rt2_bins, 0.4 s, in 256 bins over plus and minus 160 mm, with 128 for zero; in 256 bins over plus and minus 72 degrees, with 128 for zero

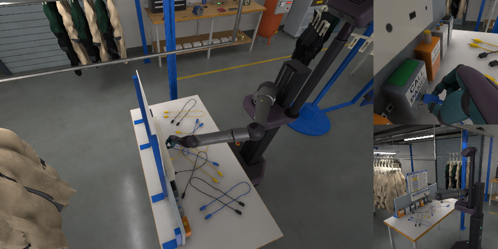R 748 2 56, 61 0 -79, 2 -100 2, 1, tips 14 37 123, 15 61 125, 7 45 63, -10 43 56, -22 42 51. Base. Camera 863 679 1087, -23 -61 -76, -94 34 1

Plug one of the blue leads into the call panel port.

0 132 130 128 128 128 128 255 128 127 129 128 128 128 128 128 128 128 128 128 128 128 128 128 128 128
